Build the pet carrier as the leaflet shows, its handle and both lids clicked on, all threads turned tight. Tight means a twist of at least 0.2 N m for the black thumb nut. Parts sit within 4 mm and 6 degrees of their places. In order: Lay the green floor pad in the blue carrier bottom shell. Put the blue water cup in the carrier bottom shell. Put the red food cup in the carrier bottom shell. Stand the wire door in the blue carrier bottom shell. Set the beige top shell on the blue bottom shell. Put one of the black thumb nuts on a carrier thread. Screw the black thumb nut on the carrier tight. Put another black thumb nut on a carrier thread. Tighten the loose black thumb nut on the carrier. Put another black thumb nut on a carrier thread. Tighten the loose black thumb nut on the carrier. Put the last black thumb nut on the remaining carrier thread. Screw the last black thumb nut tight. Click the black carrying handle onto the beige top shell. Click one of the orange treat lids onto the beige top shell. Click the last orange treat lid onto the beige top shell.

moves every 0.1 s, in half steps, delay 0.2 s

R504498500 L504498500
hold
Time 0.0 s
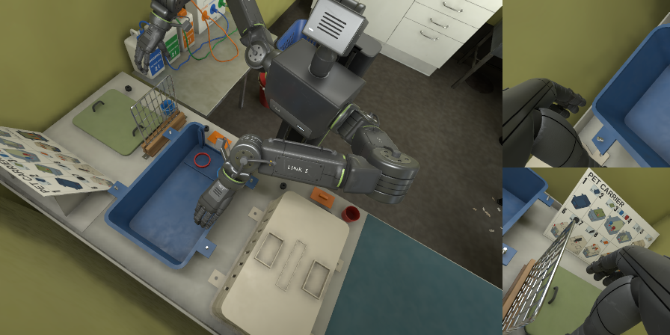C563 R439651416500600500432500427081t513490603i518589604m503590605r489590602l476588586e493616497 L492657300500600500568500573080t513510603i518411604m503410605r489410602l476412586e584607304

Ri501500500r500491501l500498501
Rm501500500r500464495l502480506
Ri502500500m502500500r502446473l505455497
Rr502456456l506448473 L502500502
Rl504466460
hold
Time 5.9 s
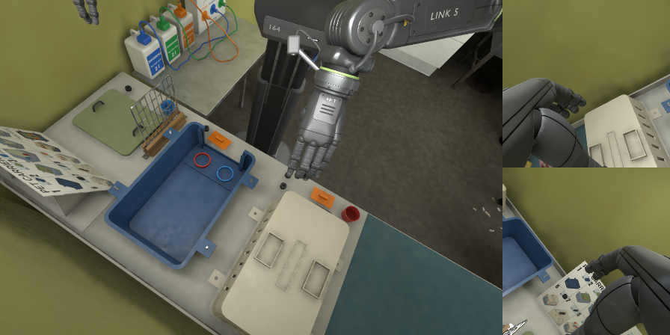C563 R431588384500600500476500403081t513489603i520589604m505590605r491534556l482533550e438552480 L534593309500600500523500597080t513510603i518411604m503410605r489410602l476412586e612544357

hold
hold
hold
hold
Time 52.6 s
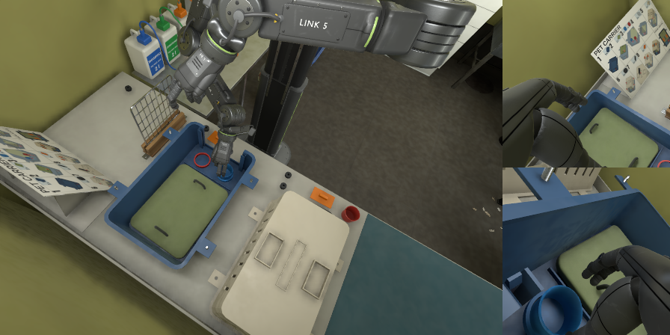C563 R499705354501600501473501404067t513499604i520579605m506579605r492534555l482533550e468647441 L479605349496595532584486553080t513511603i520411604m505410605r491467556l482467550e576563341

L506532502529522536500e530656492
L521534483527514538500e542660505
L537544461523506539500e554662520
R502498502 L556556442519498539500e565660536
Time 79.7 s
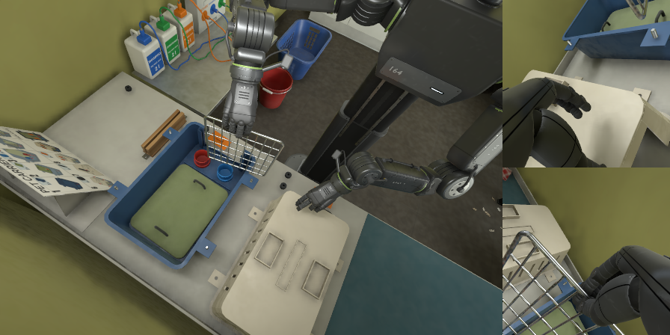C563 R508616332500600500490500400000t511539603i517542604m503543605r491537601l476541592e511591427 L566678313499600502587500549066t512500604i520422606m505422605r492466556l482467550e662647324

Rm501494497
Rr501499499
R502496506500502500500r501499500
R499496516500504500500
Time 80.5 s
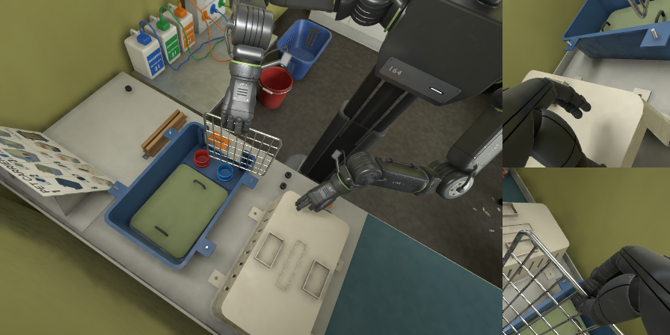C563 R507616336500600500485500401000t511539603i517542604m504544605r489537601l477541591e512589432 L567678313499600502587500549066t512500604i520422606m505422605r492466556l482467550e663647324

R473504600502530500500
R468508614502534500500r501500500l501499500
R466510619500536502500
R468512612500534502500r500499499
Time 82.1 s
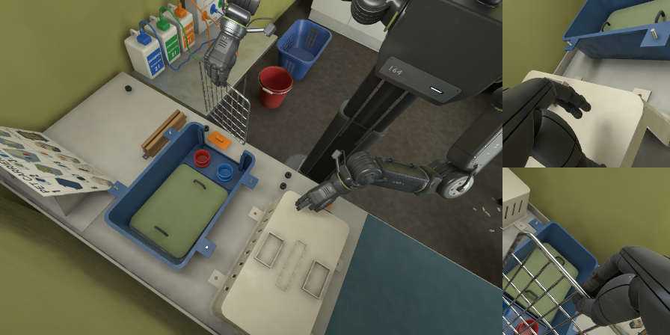C563 R495622373500600500449500414000t511539603i517542604m504544605r490537601l477541591e530563463 L567678313499600502587500549066t512500604i520422606m505422605r492466556l482467550e662647324

R504498500
R502500498500498500500
R500504496500494498500r500500499l501499500
R497508492500490498500r500501500
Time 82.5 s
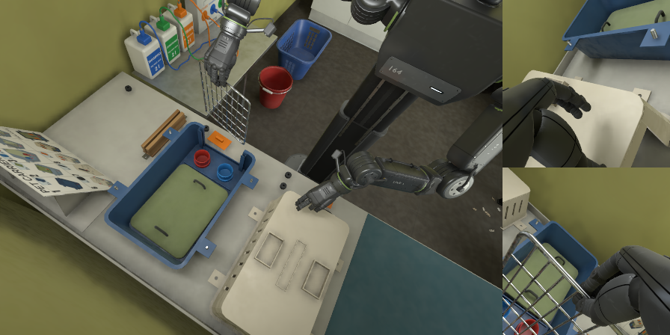C563 R495622373500600500449500414000t511539603i517542604m504544605r490537602l477541591e529563463 L567678313499600502587500549066t512500604i520422606m505422605r492466556l482467550e662647324

R495512488498488498500r500500499
R493516482498484498500r500498499
R493520480498482496500t508527484l501498499
R493522478498482496500r500499500
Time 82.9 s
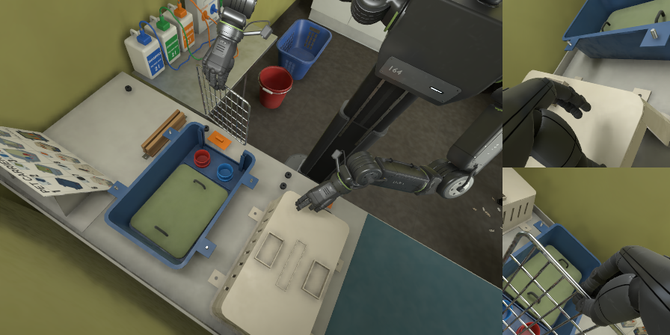C563 R494625370501600499456500410000t511539603i517542604m504544605r490537601l477541592e528565462 L567678313499600502587500549066t512500604i520422606m505422605r492466556l482467550e662647324

R493520480498482496500r500501501
R493516484498484498500r500502501
R495512488498488498500m500494497r500501500
R497508492498492500500
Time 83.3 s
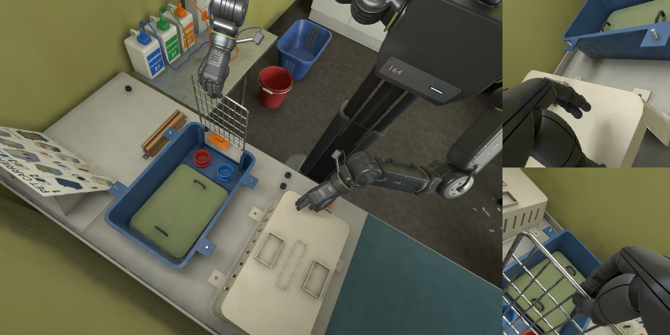C563 R492629367504600498464500407000t511539603i517542604m504544605r490537601l477541591e524569458 L567678313499600502587500549066t512500604i520422606m505422605r492466556l482467550e663647324

Rr501498499
R504498498500498500500
R504496500
Rr499500500
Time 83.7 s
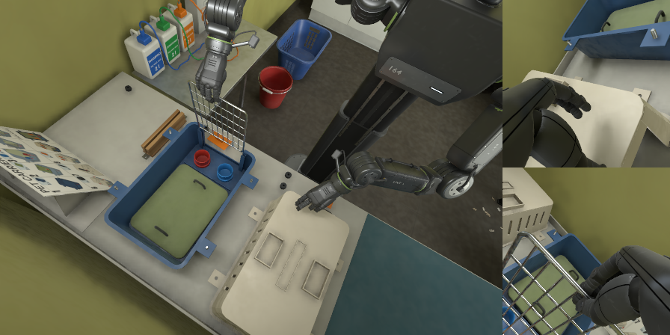C563 R491630366504600498468499405000t511539603i517542604m503544605r491536601l477540591e523571457 L567678313499600502587500549066t512500604i520422606m505422605r492466556l482467550e663647324

Rt509527484i498479487
hold
Ri498480488m500495498
Rr500501501
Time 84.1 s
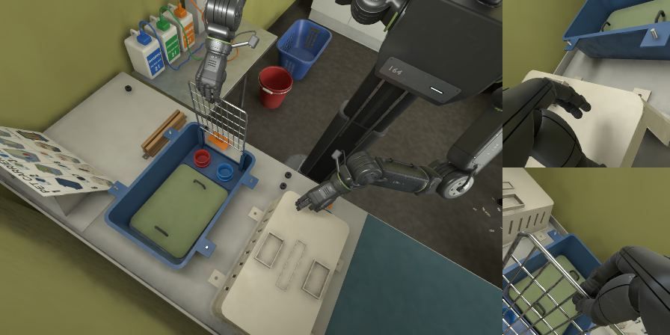C563 R491630366504600498468499405000t511539603i518541604m503544605r490536601l477541591e523571457 L567678313499600502587500549066t512500604i520422606m505422605r492466556l482467550e663647324

hold
R506494502
hold
hold
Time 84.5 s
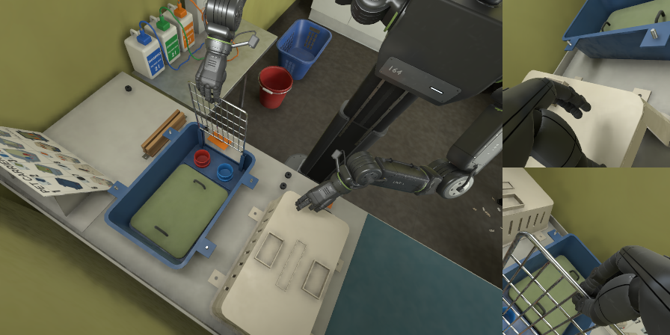C563 R491630366504600498468499405000t511539603i518542604m503544605r490537602l477541591e523571457 L567678313499600502587500549066t512500604i520422606m505422605r492466556l482467550e663647324

hold
R504498502
R502500502
R502506504500500498500
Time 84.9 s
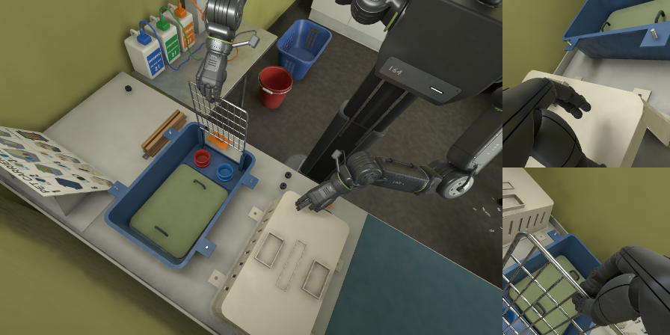C563 R491630366504600498468499405000t511539603i518542604m503544605r490537602l477541591e523571457 L567678313499600502587500549066t512500604i520422606m505422605r492466556l482467550e663647324

R504512504
R504518504
R504524502
R504528502
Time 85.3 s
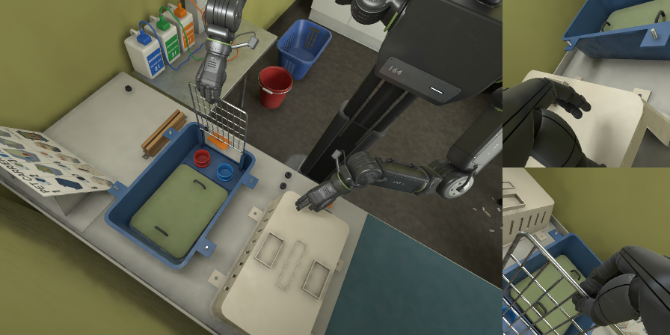C563 R491632367505600498468499405000t511539603i518542604m503544605r490537602l477541591e523571457 L567678313499600502587500549066t512500604i520422606m505422605r492466556l482467550e663647324

R506528504498500500500
R509528509496500502500
R513530517492500505500
R516532523490500507500
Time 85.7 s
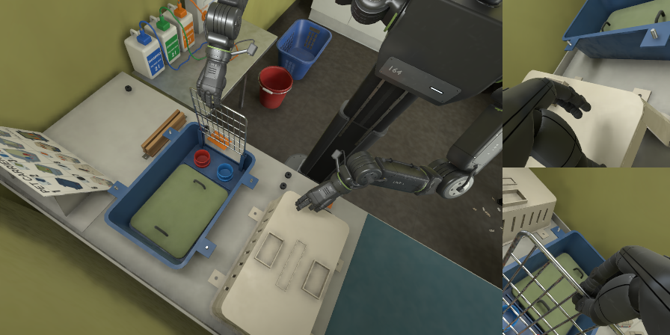C563 R492638367505600496468498405000t511539603i518542604m503544605r490538602l477541591e523572457 L567678313499600502587500549066t512500604i520422606m505422605r492466556l482467550e663647324

R520534529488500507500
R518538529488500507500t506526483i498481489m501496498r500499499l501500500
R518544527490498507500t506525484m501495497
R513554519492500505500l500501500
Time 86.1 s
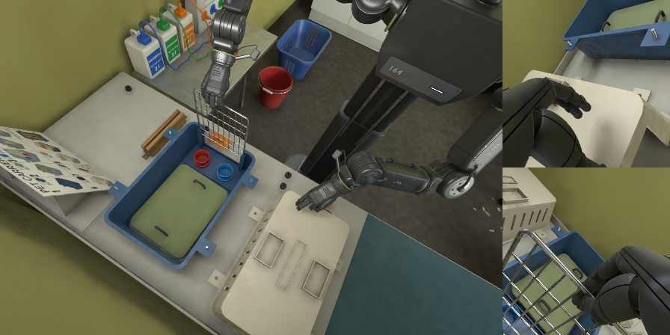C563 R494645371501599490468490406000t511542602i518541604m503544606r490537601l478540591e525569459 L567678313499600502587500549066t512500604i520422606m505422605r492466556l482467550e662647324

R511562511t505524485m501491494l497501501
R508570505498500502500r500502501l499500500
R508570501
R506562502t506525484i498483491r501499500l501498500
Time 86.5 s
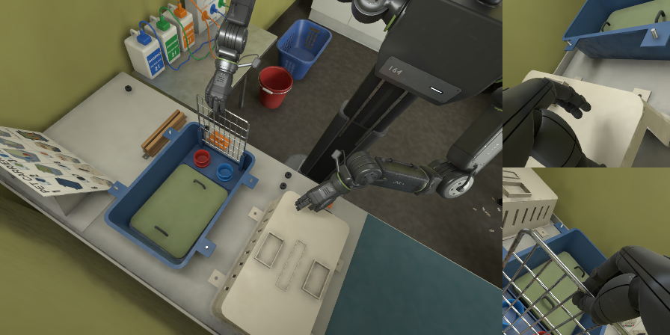C563 R495656373499599487468487406000t511542602i518541604m505544605r490537601l476541592e524571458 L567678313499600502587500549066t512500604i520422606m505422605r492466556l482467550e662647324

R506548502r501497499l501499500
R506530502i498483491
R506516500t505524485i498481489l498501500
R506508500t506525484r500501500l496502501
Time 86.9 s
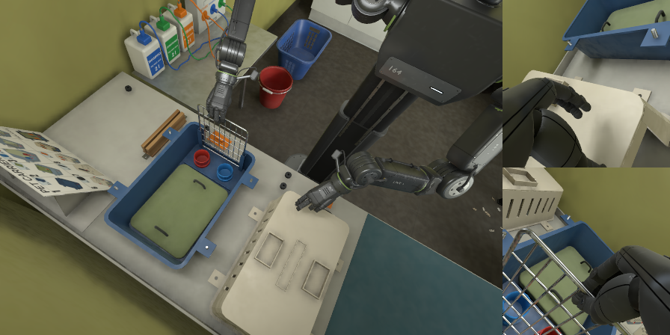C563 R495664373499599487468487406000t511542602i518542604m505544605r490535601l477540592e522576455 L566678313499600502587500549066t512500604i520422606m505422605r492466556l482467550e663647324

Ri498483491l501499500
hold
Rt504523486i498482489r500499499l502498499
hold
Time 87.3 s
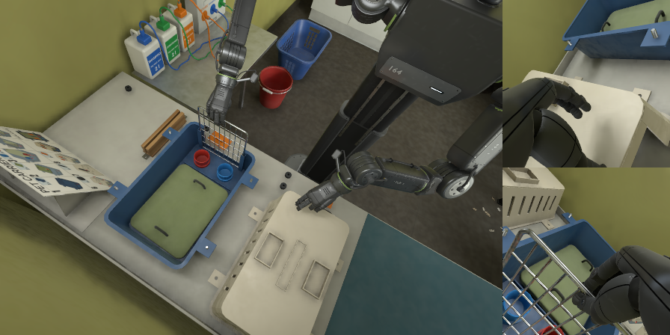C563 R495665373499599487468487406000t511542602i518540603m505544605r490536600l477540591e521577455 L567678313499600502587500549066t512500604i520422606m505422605r492466556l482467550e663647324

Rt505524485i498481489l497502500
Rt502513494i499491496m499495498l499501500
Rt500501500i500501501m500500501r500501501l501500500
Rt500499500i500501500m500501500r500502501l502500500
R506500502t499499500i499502500m501502500r500503501l501501500
Rt500498499i500502499m501503499r500503500l500503500
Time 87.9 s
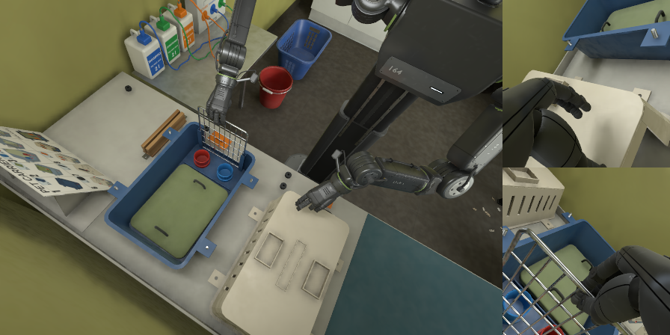C563 R495664373499599487468487406000t511540602i519543605m504545606r490536601l477540592e521577455 L567678313499600502587500549066t512500604i520422606m505422605r492466556l482467550e662647324

Rt500497500i500503500m501503500r500504500l500503500
Rt501488502i500509501m500508500r500513501l500513501
Rt501483503i501513501m500511500r500517502l500517500
Rt501481503i499511501m499509500r500513501l500514500
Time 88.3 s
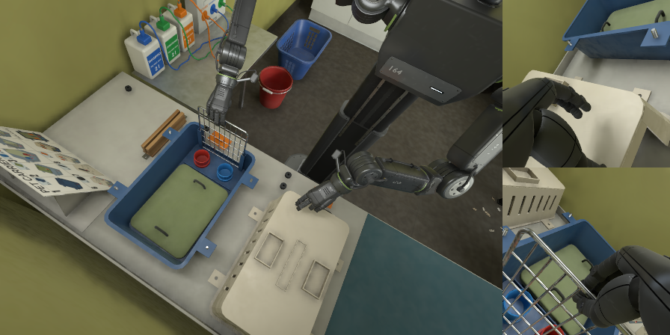C563 R495665373499599487468487406000t511540601i519545604m505548605r490540601l477543592e521577455 L567678313499600502587500549066t512500604i520422606m505422605r492466556l482467550e662647324

Rt501488501m498505500r499510500l500509499
R504498500i499503500
Rt500499500
Ri500501500
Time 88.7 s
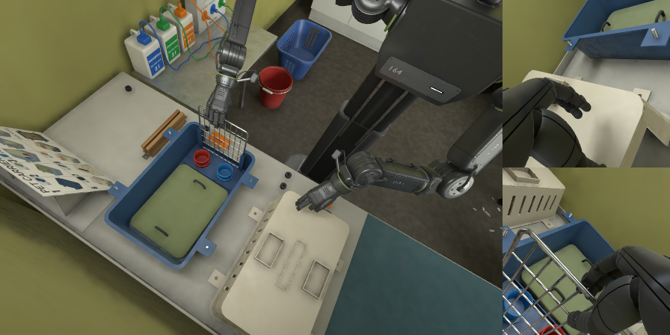C563 R495665373499599487468487406024t513521604i518557605m504558605r490556602l477560592e521577455 L567678313499600502587500549066t512500604i520422606m505422605r492466556l482467550e662647324

hold
R504494500
R504484500
R504470502
R506454502
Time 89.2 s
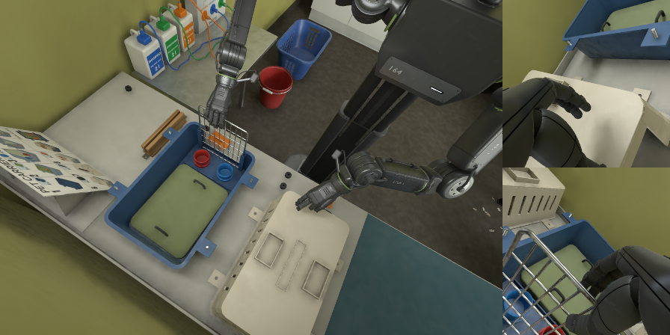C563 R495664373499599487468487406026t512520605i518559605m503558605r489559602l477561591e521576455 L567678313499600502587500549066t512500604i520422606m505422605r492466556l482467550e662647324

R506450502
R506454500
R506468500
hold
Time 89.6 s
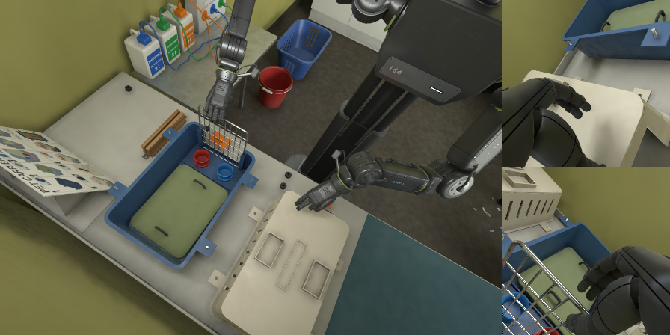C563 R495658373499599487468487406025t512520605i518559605m503558605r489559602l477561591e523572457 L567678313499600502587500549066t512500604i520422606m505422605r492466556l482467550e662647324

hold
hold
hold
Lt500501500i500498499m500499500
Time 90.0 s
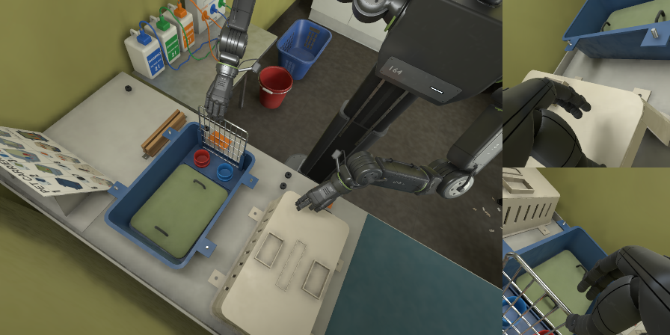C563 R495655373499599487468487406025t512520605i518559605m503558605r489559602l477561591e523571457 L567678313499600502587500549066t512500604i520422606m505422605r492466556l482467550e662647324

Lt500508499i500489497m500494499r500500504l500500501
Lt499519495i499478492m499483495r499492525l500500513
Lt501526488i498473487m499475490r496462541l497483534
Lt499522487i498479487m498476488r498431530l494447532
Lm499483490r499431508l492430507
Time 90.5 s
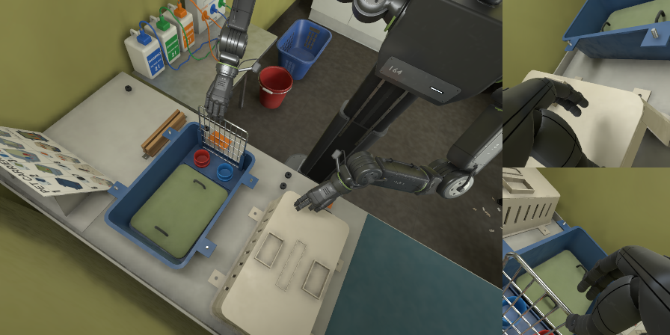C563 R495655373499599487468487406025t512520605i518559605m503558605r489559602l477561591e523571457 L567678313499600502587500549080t512517600i519402599m505406601r490459581l482467565e662647324

Lt500506494l494447490
Lt501503496r501483491l498474483
Lt501501498l500491491
Rt500498500i500503500m500501500 Lr500498498
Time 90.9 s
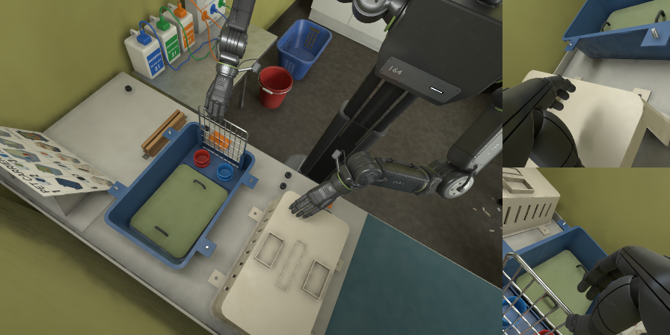C563 R495655373499599487468487406025t512520605i518559605m503558605r489559602l477561591e523571457 L567678313499600502587500549080t512530590i518390590m504390592r489392590l474401576e662647324

Rt500486502i500516500m500509501r500504501
Rt499468497i500535494m500522499r500518501l499509500
Rt500456489i500542488m500542491r500537495l498522496
Rt500462484i500535485m500540487r500544487l497533489
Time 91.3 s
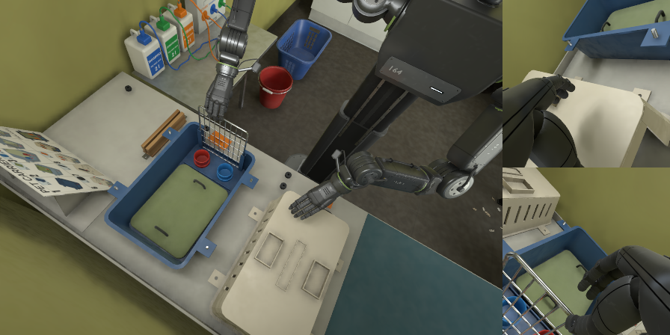C563 R495655373499599487468487406051t512507606i518574605m503567606r489564603l476563591e523571457 L567678313499600502587500549080t512531589i518390590m504389591r490389588l474395570e662647324

Rt500477486i500520489l498534480
Rt500490491i500509494m500514491
Rr500508494l501511489
Rr500504497l501504495
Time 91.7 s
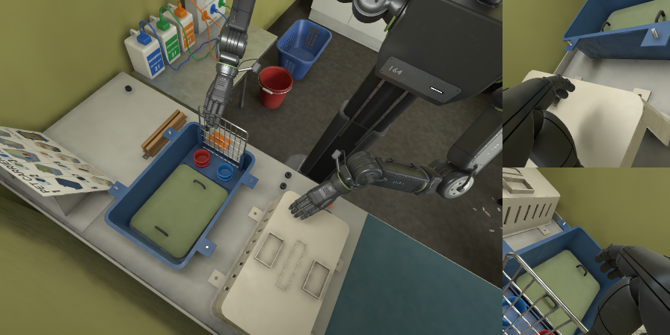C563 R495655373499599487468487406081t512471591i518608591m503606594r489606592l473598578e523571457 L567678313499600502587500549080t512531589i518390590m504389591r489389588l474395570e662647324

R508496493t500505504i500493505m500493505r500496504l502496505 L502490502t500495506i500505505m500506505r500505505l502505506
R513492479t500510508i500488509m500489509r500489509l502496505 L502474502t500490509i500511509m500512509r500511509l502509510e496486476
R523484454t501509508i500498501m500501500r500495504 L502446500t501492508i500501501m500501501r500506505l501504505e493468450
R535472423502502500500t500510505i500495502m500500499r500496503l501497503 L504412500t501490505i499505502m500503500r500505504l501503503e489444423
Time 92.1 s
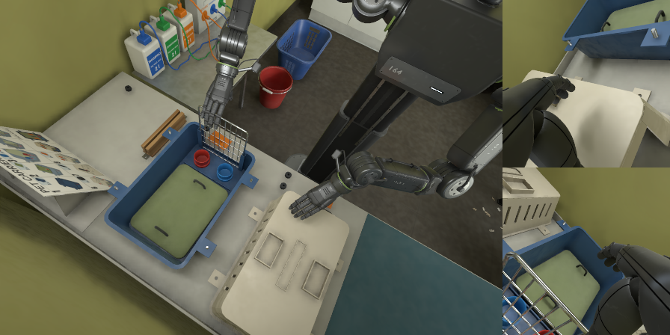C563 R496654372499599487469487406081t512473593i518604594m503604596r489605593l475601575e523571457 L567677314499600502587500549080t512527594i518394594m504394596r490394592l475399575e662646323

R547466397t500498499i500496503m500496503r500497502l501496504 L502378500t500502498i500505503m500504503r500503502l500503502e481412395
R557466374504504500500t500497498i500497503m500495504 L502354500t500503498i500505504m500505504r500504502e472358362
R561476362t500497498i500498502m500496503 L504344500t500502499i500503503m500504503e468314354
R564492357504504502500t500501501i500498501m500497502 L508340497t500498501i500502501m500502501r500501501e469292372
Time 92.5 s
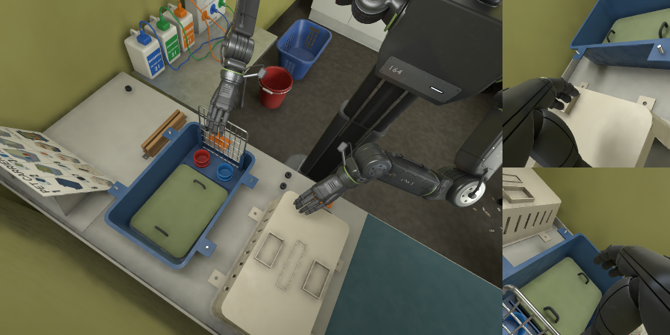C563 R502650357499599489468489406081t512477596i518600598m503601598r489600596l477597579e519579452 L566659314498600501587501549080t513523596i518400598m504399599r490400596l476404579e660633308

R564512357t500504502 L508336497t500495503i500503501e475294405
R565528359502504502500t500507504i500495502m500498501 L508334499t500487505i500508503m500505502e476306440
R565542361502502502500t501519507i499489505m500494502 L506338498t500501500i500499500m500500501e487312461
R565552363502502502500t500500501i500501500m501500500e504584351 L505348492502498500500t500498501i500501500m500501500e496324478
